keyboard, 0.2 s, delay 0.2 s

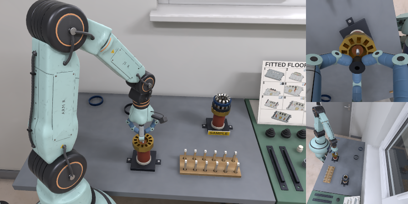R -46 739 739, -1 100 0, -86 0 -50, 21, tips 0 -18 131, 16 9 131, -17 10 131. Base. Camera 1755, 0 62 79, 100 1 0

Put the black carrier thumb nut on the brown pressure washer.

> x15
